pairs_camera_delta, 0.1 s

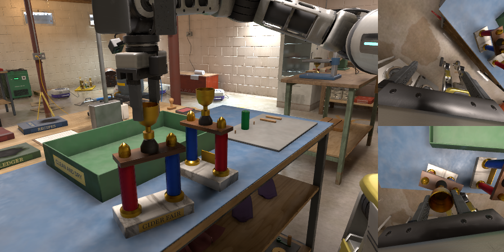R -88 -30 579, 2 95 30, 44 -28 85, 51. L -35 -86 223, 3 95 30, 19 -30 93, 110. Base. Camera 1245, -3 -95 -30

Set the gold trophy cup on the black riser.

R: position x=+1 y=+1 z=+0 rotation rx=+0.8 ry=+27.2 rz=+8.6 grip=-4 | L: position x=+0 y=+0 z=+0 | base forward=+0 left=+0 turn_left=+0.0
